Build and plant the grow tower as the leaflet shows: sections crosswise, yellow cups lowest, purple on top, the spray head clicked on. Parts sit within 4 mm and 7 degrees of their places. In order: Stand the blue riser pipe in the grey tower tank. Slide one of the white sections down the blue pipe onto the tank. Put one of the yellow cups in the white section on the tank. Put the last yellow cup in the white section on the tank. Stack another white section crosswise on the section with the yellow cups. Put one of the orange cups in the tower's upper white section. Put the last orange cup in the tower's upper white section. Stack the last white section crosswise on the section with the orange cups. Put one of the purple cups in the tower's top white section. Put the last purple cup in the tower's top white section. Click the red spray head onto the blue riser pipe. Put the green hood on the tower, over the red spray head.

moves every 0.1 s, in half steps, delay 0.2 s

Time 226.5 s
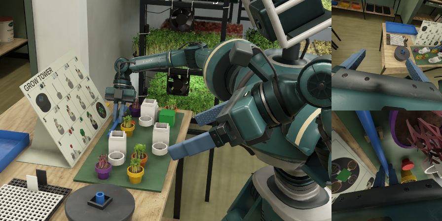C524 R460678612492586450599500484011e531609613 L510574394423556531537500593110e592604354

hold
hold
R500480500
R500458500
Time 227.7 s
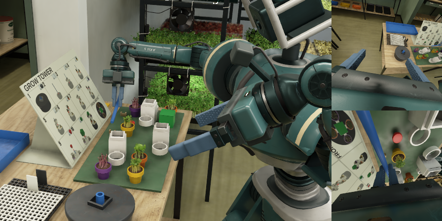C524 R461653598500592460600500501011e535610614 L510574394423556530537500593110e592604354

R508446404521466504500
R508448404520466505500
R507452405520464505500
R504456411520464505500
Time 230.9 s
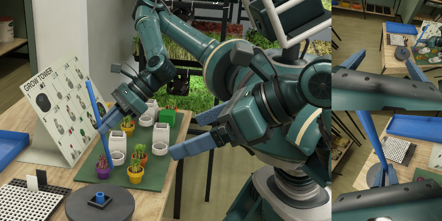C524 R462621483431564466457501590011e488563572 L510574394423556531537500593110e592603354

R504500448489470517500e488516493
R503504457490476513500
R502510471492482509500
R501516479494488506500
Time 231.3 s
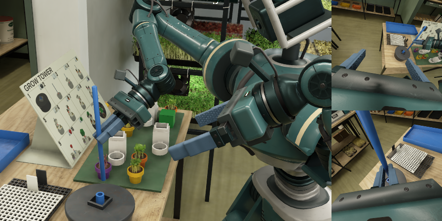C524 R462621472433553448439501579011e485565570 L510574394423556531537500593110e592603354

R502522489498494503500
R502524497
R500516500
hold
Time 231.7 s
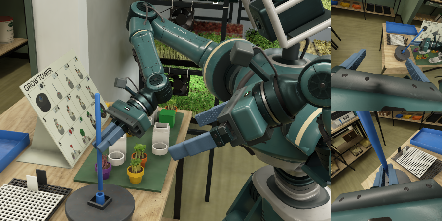C524 R463625470435549443434501575011e483569569 L510574394423556531537500593110e592603354

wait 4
R498500499
hold
hold
hold
R498502499
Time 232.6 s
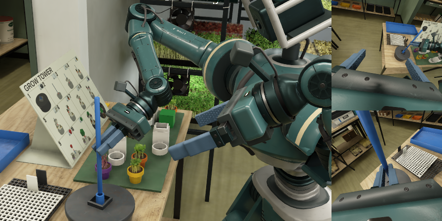C524 R462626469435550443435501576011e483570568 L510574394423556531537500593110e592603354

R498504496
R499506494
R500508496e497496489
R500510500e500490493
R500510500e499490490
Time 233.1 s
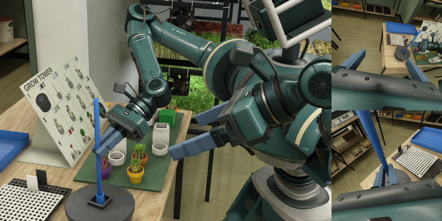C524 R462627469435550443435501576011e482570567 L510574394423556530537500593110e592603354

R500510500e498494492
R500510500e497500493
R500510500
R500510500
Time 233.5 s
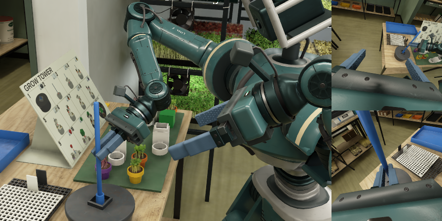C524 R462629469435550443435501576011e482569565 L510574394423556531537500593110e592603354

R500510500
R500510500
R500510500
R500510500
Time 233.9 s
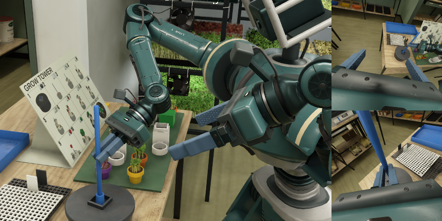C524 R462632469435550443435501576011e481570565 L510574394423556531537500593110e592603354

R500510500
R500510500
R500508500
R500500500
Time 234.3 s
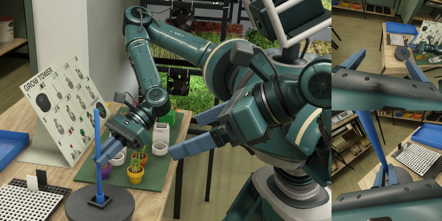C524 R462634469435549443435501576011e480572564 L510574394423556530537500593110e592603354

hold
hold
hold
hold
hold
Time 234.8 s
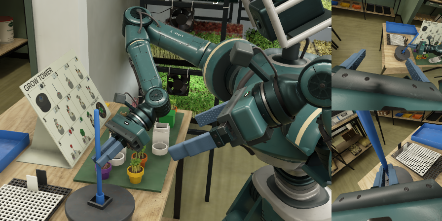C524 R462634469435550443435501576011e480572564 L510574394423556530537500593110e592603354

R500500500500500500513
hold
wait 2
R499500502
R507494507
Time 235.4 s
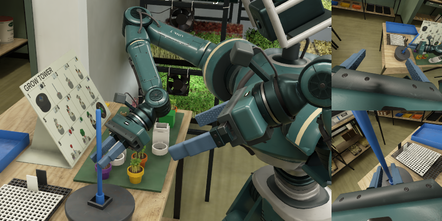C524 R462634469435550443435501576024e480572564 L510574394423556531537500593110e592603354

R517488515
R525482520
R526480523
R522482518
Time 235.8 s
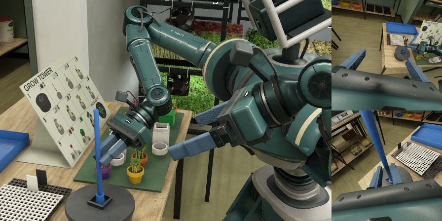C524 R464632471435550443435501576024e482570567 L510574394423556531537500593110e592603354

R515486514
R507492507
hold
R500500500
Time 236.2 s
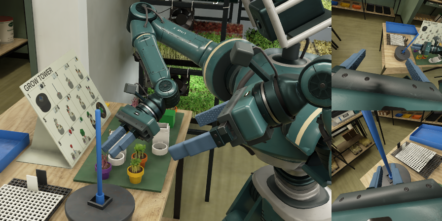C524 R468629474434549443435501576024e484569570 L510574394423556531537500593110e592603354

hold
hold
hold
hold
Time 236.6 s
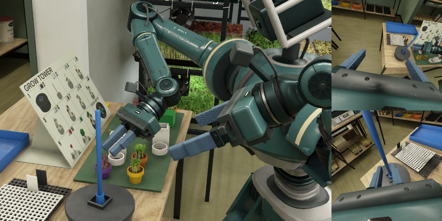C524 R468628474435550443435501576024e484569570 L510574394423556531537500593110e592603354

hold
hold
hold
hold
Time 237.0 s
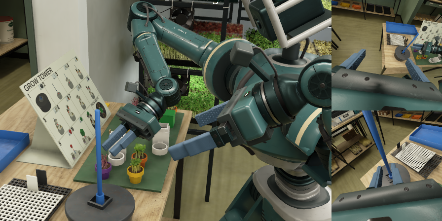C524 R468628474435550443435501576024e484569570 L510574394423556531537500593110e592603354

B498499500
B489495500
B476489500
B466484500
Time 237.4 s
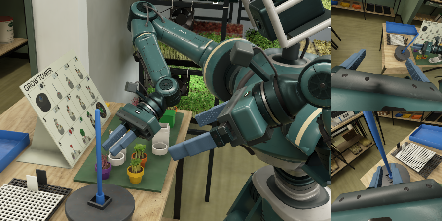C524 R468629475435550443435501576024e485569571 L510574394423556531537500593110e593603355

B466484500
B476489500
hold
hold
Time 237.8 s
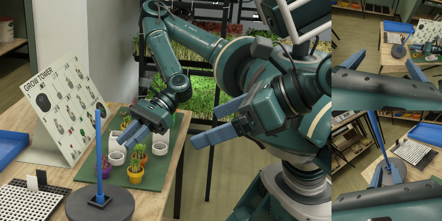C524 R479628485434549443435501576024e495569581 L521574405423556530537500593110e603603365

hold
hold
hold
hold
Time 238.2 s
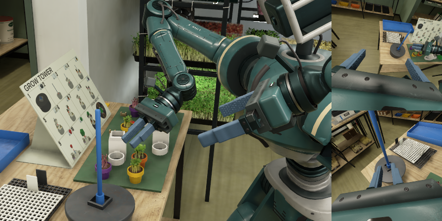C524 R479629485435550443435501576024e495569581 L521574405423556530537500593110e603603365

hold
R489500517500500500540
R477500537500500500540
R462502561500502500540e543508579
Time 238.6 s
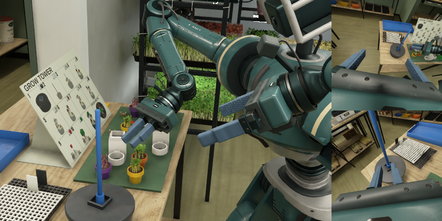C524 R479629486435550443434501576028e496569583 L521574405423556531537500593110e603603365

R453502572
R445500584
R441502591
R439502594500502500500
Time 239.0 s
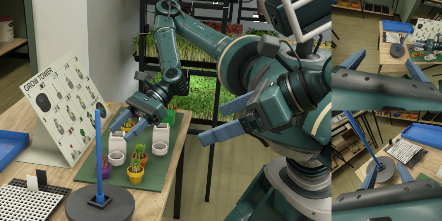C524 R469629501434550443435501576064e507573601 L521574405423556531537500593110e603603365

R437502593
R436502595
R439502594502502501500
R444502594502504501500
